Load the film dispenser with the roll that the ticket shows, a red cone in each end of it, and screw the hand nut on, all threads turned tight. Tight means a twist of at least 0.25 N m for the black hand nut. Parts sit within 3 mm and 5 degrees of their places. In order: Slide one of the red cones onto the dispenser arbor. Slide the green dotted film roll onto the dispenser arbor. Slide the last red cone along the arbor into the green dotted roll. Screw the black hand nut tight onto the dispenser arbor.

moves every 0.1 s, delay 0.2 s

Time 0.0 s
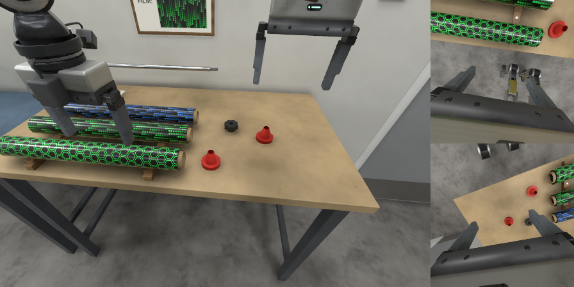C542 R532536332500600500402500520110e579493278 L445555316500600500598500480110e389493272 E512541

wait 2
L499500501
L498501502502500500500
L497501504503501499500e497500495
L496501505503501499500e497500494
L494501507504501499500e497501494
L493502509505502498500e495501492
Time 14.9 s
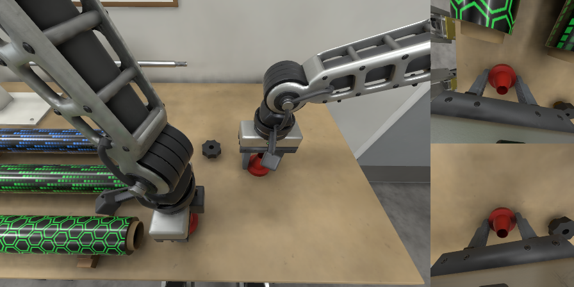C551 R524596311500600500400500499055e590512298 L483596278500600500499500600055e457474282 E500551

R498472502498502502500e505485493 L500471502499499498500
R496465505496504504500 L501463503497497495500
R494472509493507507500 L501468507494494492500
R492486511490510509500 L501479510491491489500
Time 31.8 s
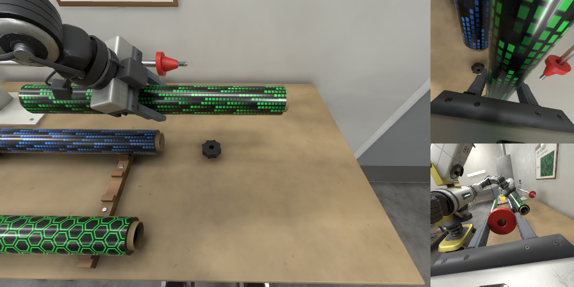C551 R582539302400500501501500600054e629526231 L480563330542579545500450587058e389509280 E500551

L552497506507501499500e545494532
L552497507507501499500e547497529
L552496507507501499500e549499525
L552496507508501500500e551500521
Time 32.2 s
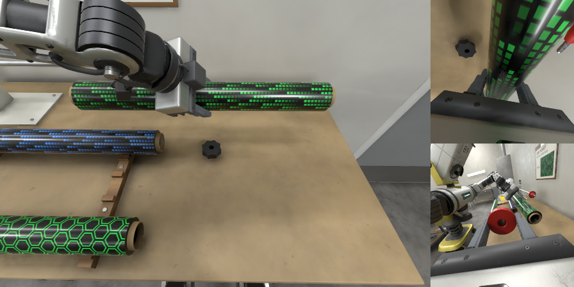C551 R582539302400500501501500600054e629526231 L500563332543574552500443582058e409506295 E500551

L552497507508501500500e551502517
L552496507507501499500e551502512
L551496508507501499500e551504508
L550496511507500499500e549506505
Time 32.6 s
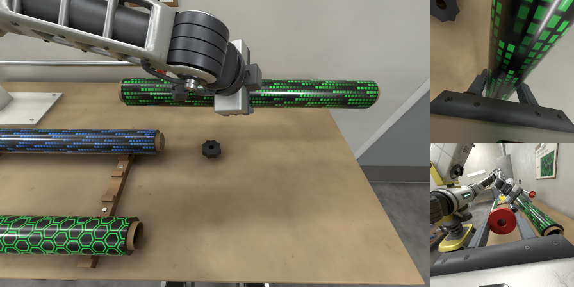C551 R582539302400500501501500600054e629526231 L523563335543569559500435576058e432507303 E500551

L547496515507500499500e546508502
L538496523506501499500e537509500
L529496532504501500500e528507498
L518496538
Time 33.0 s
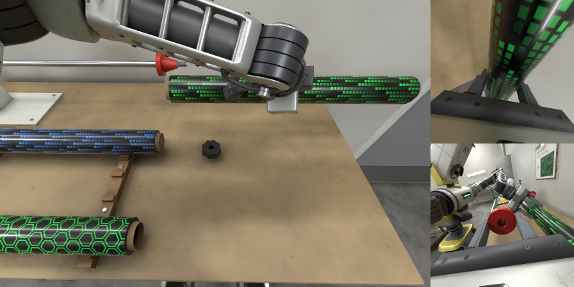C551 R582539302400500501501500600054e629526231 L544563341543563564500429570058e452510305 E500551

L512497538
L508497537
L506497533
L503496524
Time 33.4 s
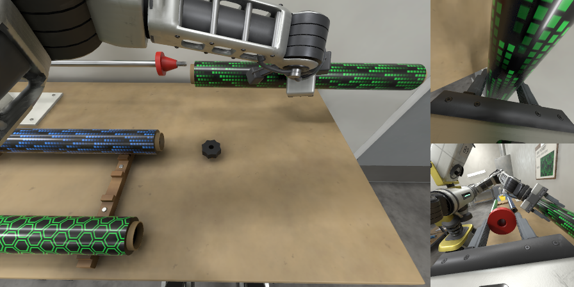C551 R582539302400500501501500600054e629526231 L553562356544563565501428569058e460514304 E500551

L501496515
hold
L499497503
hold
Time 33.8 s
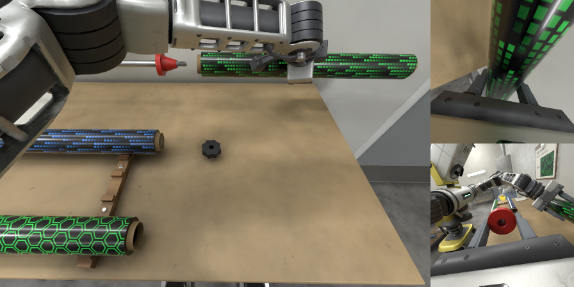C551 R582539302400500501501500600054e629526231 L554562365544562565501427569058e464517304 E500551

hold
L495498500
L490498500
L483497500501500499500
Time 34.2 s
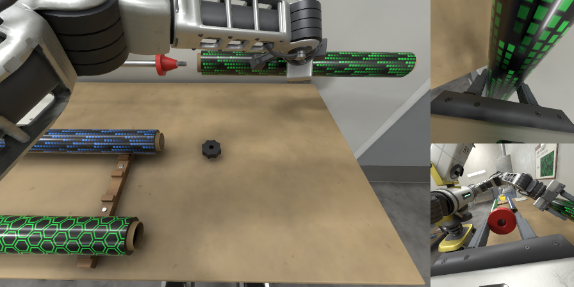C551 R582539302400500501501500600054e629526231 L554562365544562565501427569058e463517304 E500551

L479497500
L477498500
L477498500
L477498500
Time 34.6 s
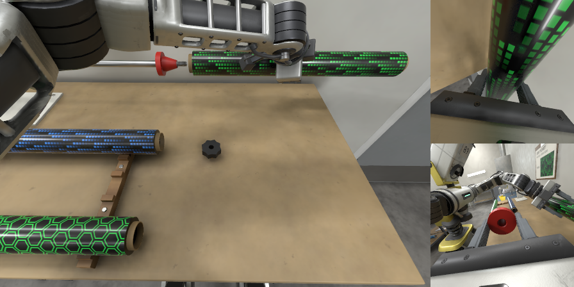C551 R582539302400500501501500600054e629526231 L547562365544561566500427568058e454515305 E500551

L478498500
L478498500e480494500
L477498500e479493499
L472497500
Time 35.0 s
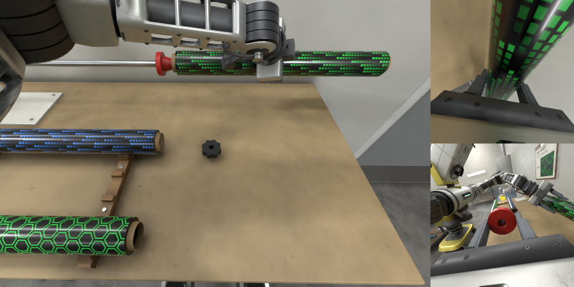C551 R582539302400500501501500600054e629526231 L537562365544561566500427568058e444514306 E500551

L467498500501500500500
L460498501
L456498501
L453498501e459496489
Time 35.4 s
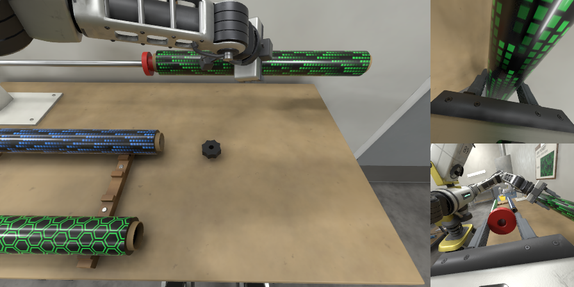C551 R582539302400500501501500600054e629526231 L521562365544561566500426567058e430513304 E500551

R499500500 L453498500e462495487
R495502504 L453498501e464496485
R490504509 L453498501e465498483
R481507517 L453498501e465500481
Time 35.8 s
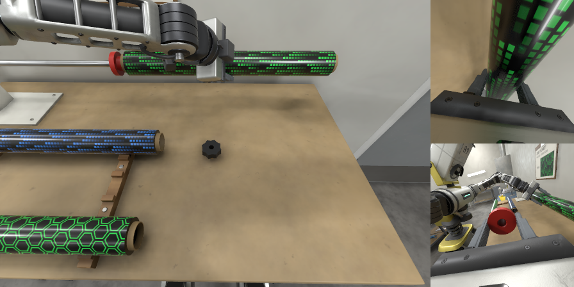C551 R582539303400500501501500600054e629526232 L503562365544560566500426567058e413511299 E500551

R472510525 L453497500e467499479
R466513530 L452498500e469498477
R464515533 L453498501e472499477
R464515534 L453498501e474499476
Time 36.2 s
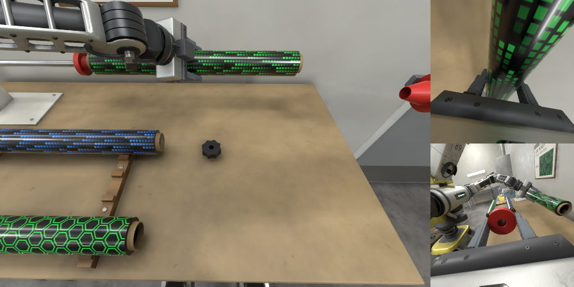C551 R572543312400500500500500600054e629530242 L482562365545561566501426567058e398511289 E500551

R463515534e490511538 L453498501e477499476
R463514534e488509538 L453498501
R463514534 L452497501
R464515534 L452498500
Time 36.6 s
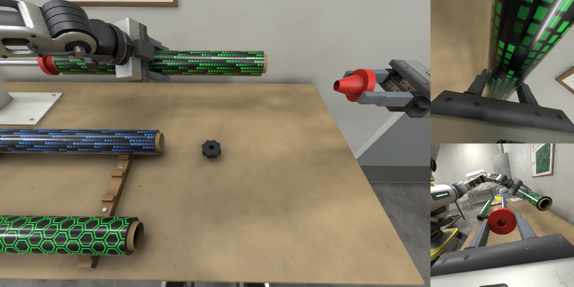C551 R555550326400499500500500600054e624536259 L461562366545560566500426567058e387511278 E500551

R464514534 L453498501
R463514533 L453498501
R462514532 L453498501
R461514531 L454498500
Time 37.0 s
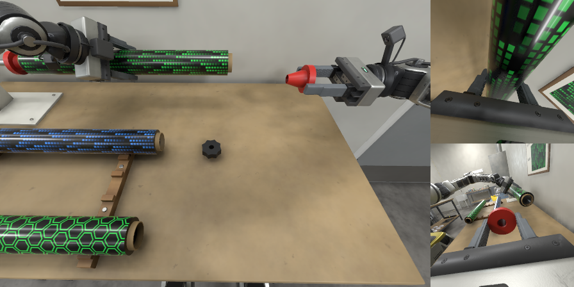C551 R539556342400500500500500600054e614542276 L440562366545561566500426568058e379516267 E500551

R459513529 L457498500
R456510525e465507530 L465498500
R455508521 L472498500
R456506516 L478498501
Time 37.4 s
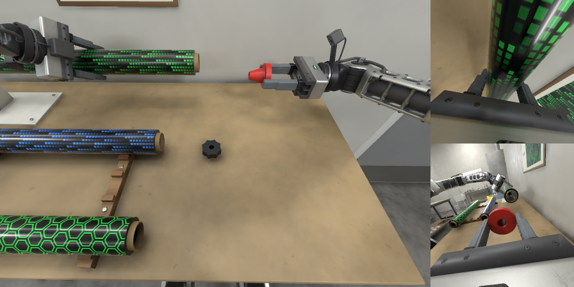C551 R521562355400500500500500600054e599547290 L421562366545560566500426567058e375521260 E500551

R459505511 L481498500
R470503506 L486497500
R482502503 L490498499
R493500502 L495498499
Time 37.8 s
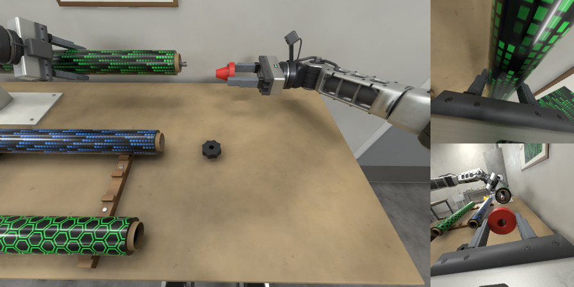C551 R502565361400500500500500600054e587549298 L411562366544560566500426567058e374523259 E500551

hold
hold
hold
R500500499
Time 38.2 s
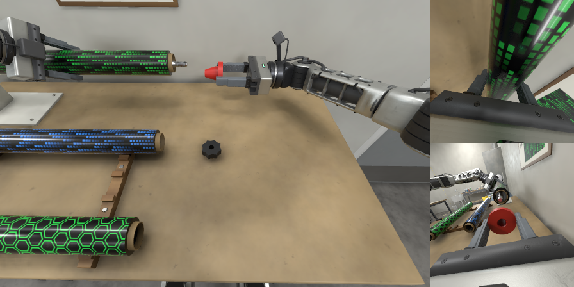C551 R499566362400500501501500600054e585550298 L409562366544561566500426567058e374523258 E500551

hold
L501497500
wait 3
L499497499
L497498499
R500499499 L496498499
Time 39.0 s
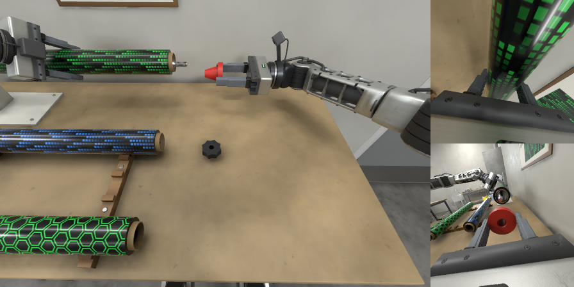C551 R499566362400500501501500600054e585550298 L409562366544560566500426567058e374523258 E500551

L495498499
L495497499
L494497499
L493497500
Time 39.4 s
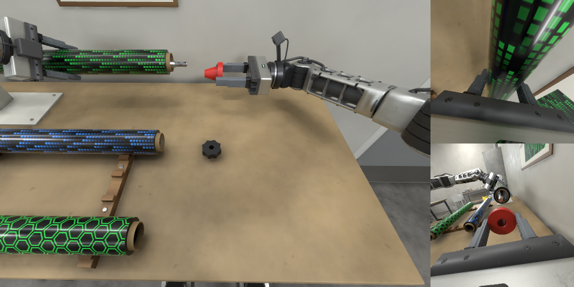C551 R499566361400500501501500600054e585550298 L408562366544560566499426568058e374523258 E500551

L491498500
L500498499
hold
hold
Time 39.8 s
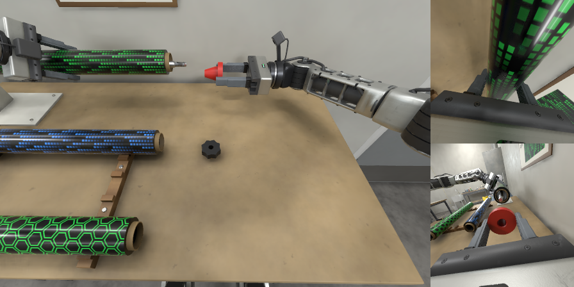C551 R499566361400500501501500600054e586550298 L408562366544560566500426567058e374524258 E500551

L499497500
hold
hold
R496494500 L499497499500501501500
R492489500 L499498499
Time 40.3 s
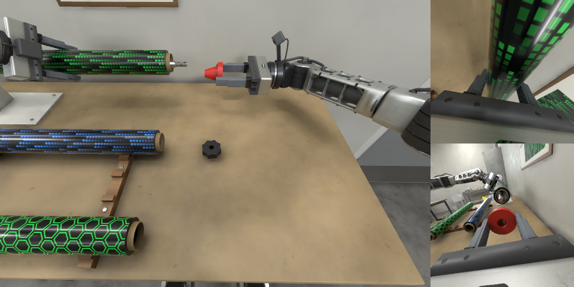C551 R499566361400500501501500600054e585550298 L408562366544560566500426567058e374523258 E500551

R487487500 L499498499
R484488501 L499498498
R483491500
R483495500
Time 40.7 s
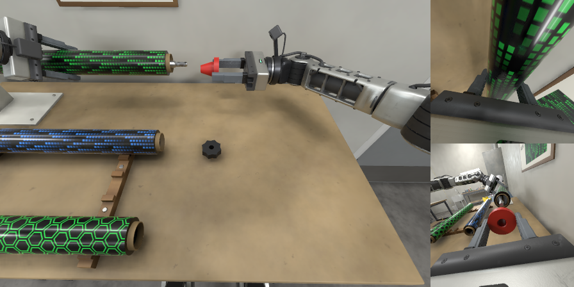C551 R494561362400500501501500600054e583548300 L408562366544561566500426568058e374523258 E500551

R484499500
R485500500
R486500500
R486499500
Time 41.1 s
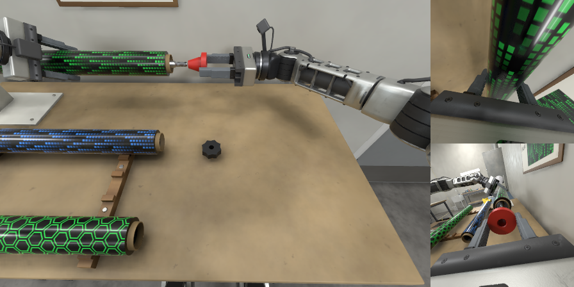C551 R487560362400500501501500600054e579548301 L408562366544561566500426568058e374524258 E500551

R485499500
R485499500
R485499499
R485500500
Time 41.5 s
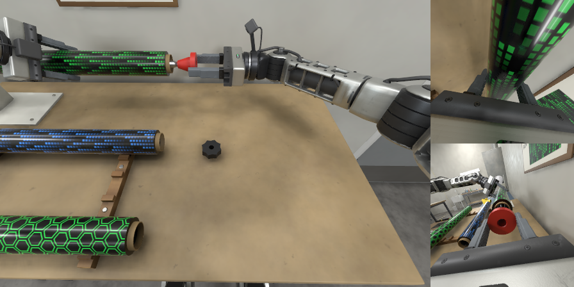C551 R480560362400500501501500600054e575548303 L408562366544561566500426568058e374524258 E500551

R485500500
R486500500
R489500500
R491500500
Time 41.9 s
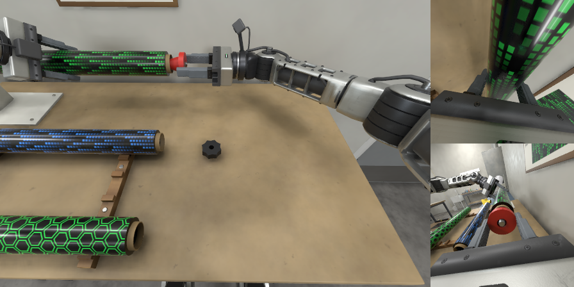C551 R473560362400500501501500600054e570549304 L408562366544561566500426568058e374524258 E500551

R492500500
R493500499
hold
hold
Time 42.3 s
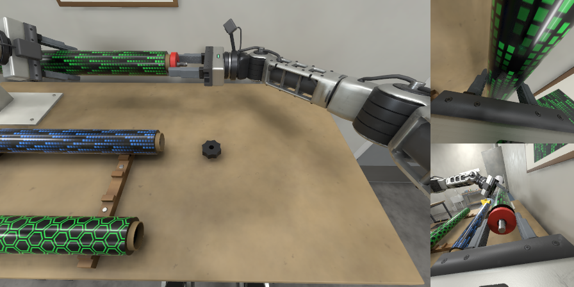C551 R469560362400499501501500600054e567549304 L408562366544561566500426568058e374524258 E500551

R500500500
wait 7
R500500500500500500522 L499499500500500501526
hold
hold
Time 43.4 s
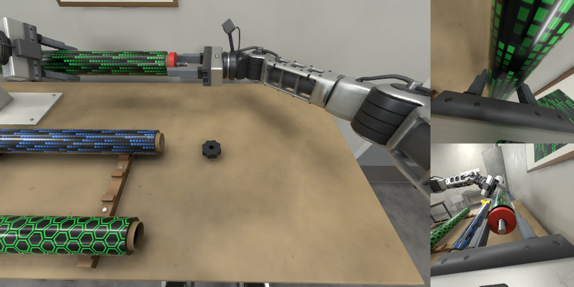C551 R469560362400499501501500600074e567549304 L408561366544560566500426567083e374524258 E500551

hold
R501499500 L500502498
R506499499 L498498496
R514500499 L495493492
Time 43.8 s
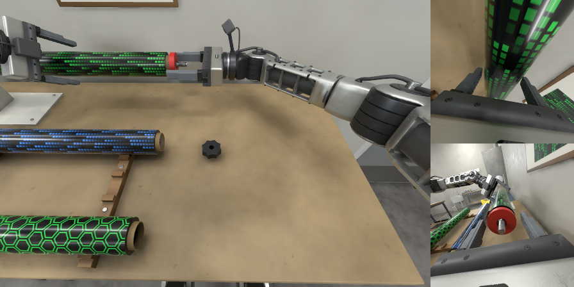C551 R470560362400499501501500600076e567549304 L407562365544561566501426568084e374523258 E500551

R526500499 L491487486
R536500499500500499500 L488483481
R540501497500500497500 L487481479
R536502494500499494500 L488481478
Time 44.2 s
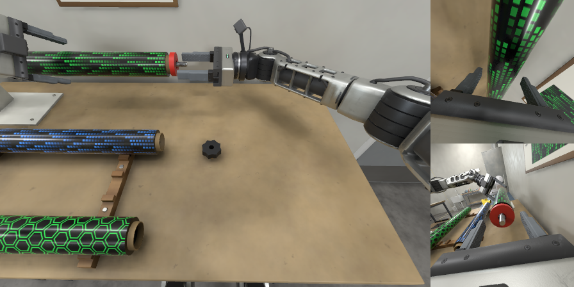C551 R480560362400500501501500600076e575549302 L404556360544561566501426568084e372524252 E500551

R522504489501499489500 L489481477
R508505484501499484500 L491481477
R502507482500499481500 L492481477
R501507483501499481500e510465500 L493483478
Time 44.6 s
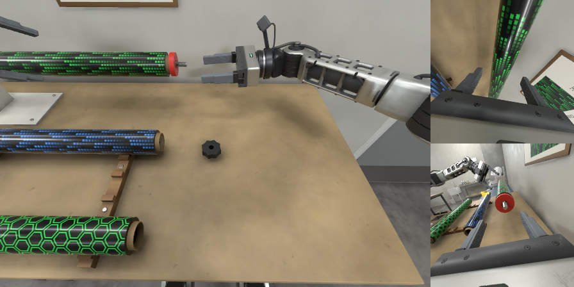C551 R491562356402520500500499600076e587542300 L399547349544561566501426568084e370525242 E500551

R500507483501499481500 L495487483
R500506483500499481500 L497492489
R501506483500499482500 L499497495
R501506483501498482500 L500499499
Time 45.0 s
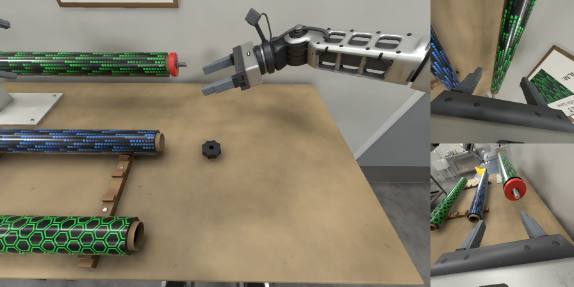C551 R491565350410544499498498600076e590527300 L397542342544561566501426568084e369527236 E500551

R501506483501498481500
R501506482501499481500
R502506482501499481500
R503505483500499481500
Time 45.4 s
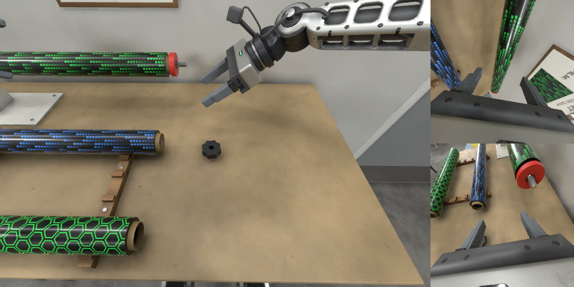C551 R492567342426567499496497600076e587512299 L397542342544561566501426568084e369527236 E500551

R503505483500499481500e476464496
R503505483500499481500e473465495
R503504483501499482500e472469494
R503504483501499482500
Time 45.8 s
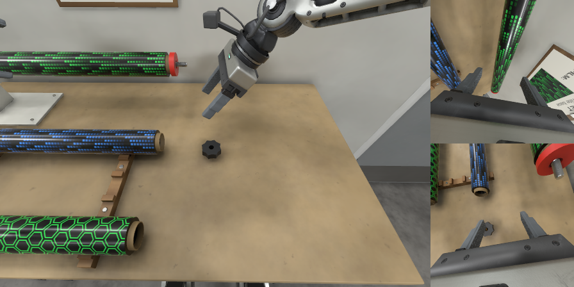C551 R493570334448585498494498600076e577496297 L397542342544561566501426568084e369527236 E500551

R503504483500499481500
R503504483500499481500
R503504483501499481500
R504505483501499482500
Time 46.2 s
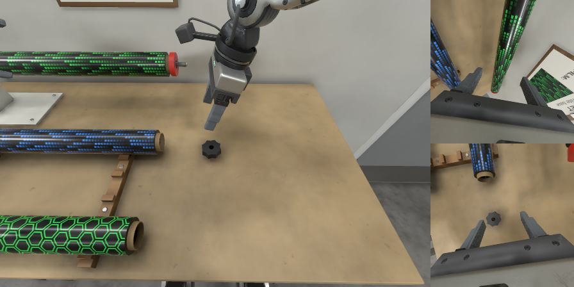C551 R494571327474597499492499600076e564485294 L397542342544561566501426568084e369527236 E500551

R503511485501499484500
R503516488500499487500
R501517493500499493500e487508506
R500515498500500498500e497510508
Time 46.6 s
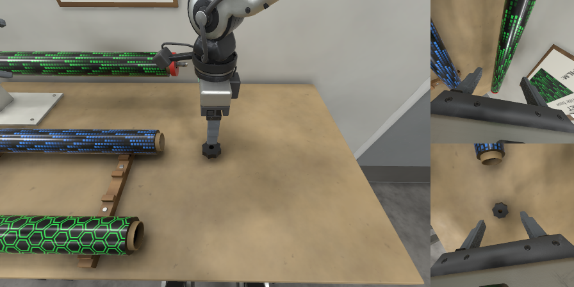C551 R496577320500600500490500600076e550481291 L397542342544561566501426568084e369527236 E500551

R500509500
hold
hold
hold
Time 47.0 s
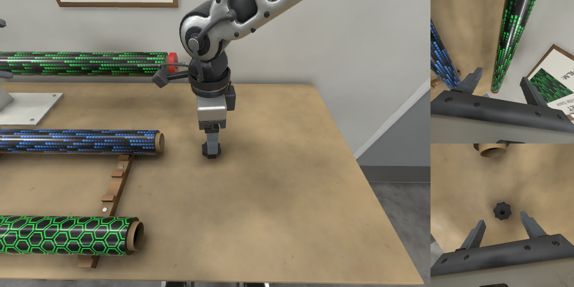C551 R496580320500600500490500600076e549484294 L397542342544561566501426568084e369527236 E500551

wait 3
R500499501 L499500500
hold
hold
R500501500500500500492
R500504500
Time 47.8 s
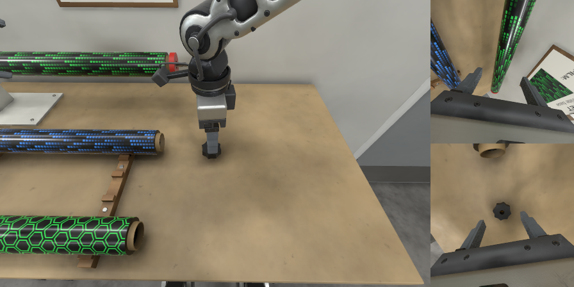C551 R496580320500600500490500600076e549484294 L396542342544561566501426568084e369527236 E500551

R500509500
R500517500e500512508
R500524499e502519512
R500525500e503520513
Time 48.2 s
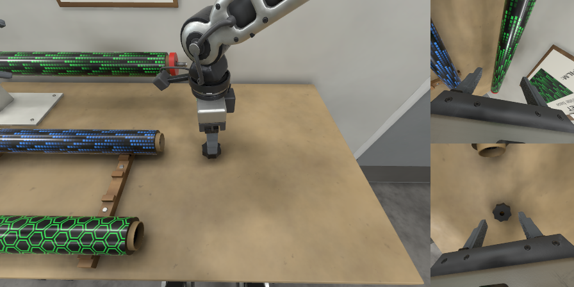C551 R496584320500600500490500600068e549487295 L396542342544561566501426568084e369527236 E500551

R500521500e503518511
R500516500
R500511500
R500505500
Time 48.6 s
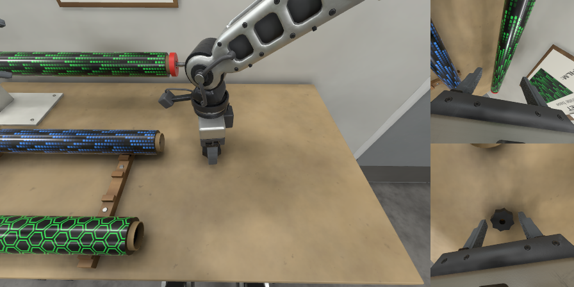C551 R496593320500600500490500600068e549494300 L396542342544561566501426568084e369527236 E500551

hold
hold
R500500500500499500475
hold
hold
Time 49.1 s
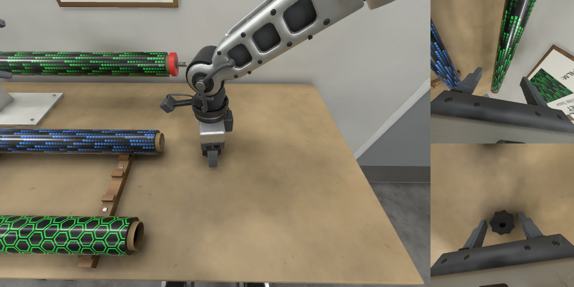C551 R496595320500600500490500600068e549495300 L396542342544561566501426568084e369527236 E500551

hold
hold
R500500500500501500492
hold
hold
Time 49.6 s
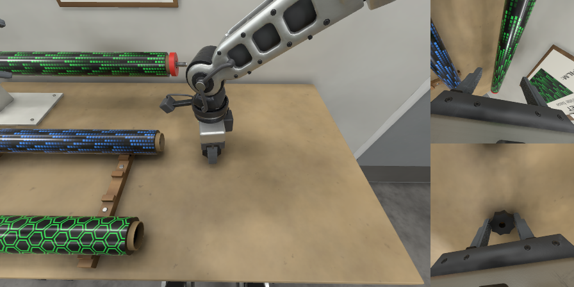C551 R496595320500600500490500600049e549495300 L396542342544561566501426568084e369527236 E500551

R500494500
R500485501500499501500
R500473503501499502500
R500465505502498504500
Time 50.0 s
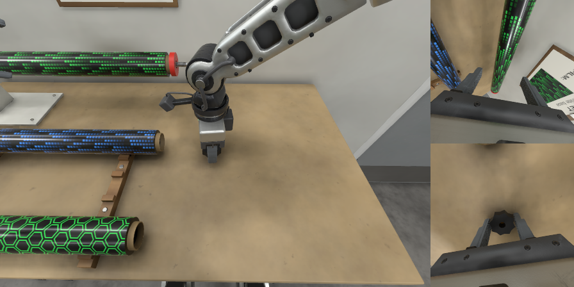C551 R496590320499600501490499599049e550493300 L396542342544561566501426568084e369527236 E500551

R499470509503496509500
R499482514505495514500
R499490517506494516500
R498493517506494516500
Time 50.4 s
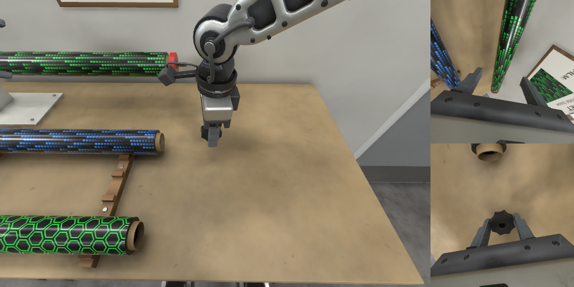C551 R496580324486599505485493599049e561489297 L396542342544561566501426568084e369527236 E500551

R498493516506494516500
R498493516506494516500
R498493517507494516500
R498493516507494515500
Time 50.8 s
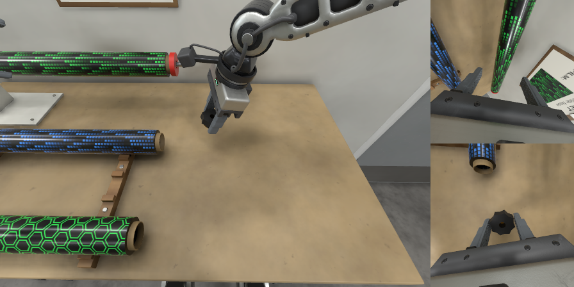C551 R495576332462592511479479596049e575495297 L396542342544561566501426568084e369527236 E500551

R499493515506494515500
R499492515506494516500
R499492516506494516500
R499491516506494516500
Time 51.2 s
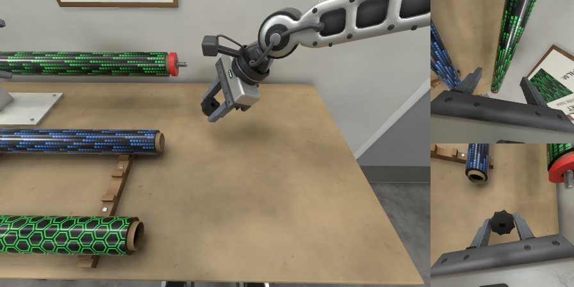C551 R494573338440579515477465591049e587506297 L396542342544561566501426568084e369527236 E500551

R499491515507494516500
R500491515507494516500
R500492515507494515500
R500492515506494515500
